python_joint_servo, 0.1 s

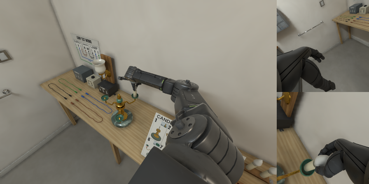R joints 35 64 -36 77 34 -76 76, 517 -572 1059, 0 1 -100, 39 -92 -1, 21, tips 12 20 104, 21 53 105, 5 53 105, -9 36 47, -18 35 42. L joints 3 96 -31 132 45 -31 71, 403 299 1098, 0 -27 -96, -100 -1 0, 65, tips 13 -1 104, 20 -78 106, 5 -78 105, -8 -34 55, -18 -33 50. Torso joints 916. Base. Head -53 41. Camera 103 -69 1594, 46 -60 -66, -79 -61 0
right.servo_j([0.603, 1.113, -0.630, 1.352, 0.585, -1.320, 1.325])
right.gripper.move(0.021)
right.move_thumb(0.012, 0.020, 0.104)
right.move_index(0.021, 0.053, 0.105)
right.move_middle(0.005, 0.053, 0.105)
right.move_ring(-0.009, 0.036, 0.047)
right.move_little(-0.018, 0.035, 0.042)
left.servo_j([0.053, 1.679, -0.549, 2.297, 0.783, -0.541, 1.232])
left.gripper.move(0.065)
left.move_thumb(0.013, -0.001, 0.104)
left.move_index(0.020, -0.078, 0.106)
left.move_middle(0.005, -0.078, 0.105)
left.move_ring(-0.008, -0.034, 0.055)
left.move_little(-0.018, -0.033, 0.050)
torso.move(0.916)
base.move(0.000, 0.000, 0.000)
head.move(-0.919, 0.721)

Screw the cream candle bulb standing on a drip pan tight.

right.servo_j([0.610, 1.105, -0.632, 1.352, 0.579, -1.333, 1.331])
right.gripper.move(0.006)
right.move_thumb(0.018, 0.043, 0.097)
right.move_index(0.018, 0.041, 0.101)
right.move_middle(0.004, 0.041, 0.100)
right.move_ring(-0.009, 0.036, 0.046)
right.move_little(-0.018, 0.034, 0.043)
left.servo_j([0.052, 1.680, -0.550, 2.294, 0.786, -0.537, 1.229])
left.move_thumb(0.013, -0.001, 0.105)
left.move_index(0.020, -0.077, 0.105)
left.move_ring(-0.009, -0.034, 0.055)
left.move_little(-0.017, -0.033, 0.050)
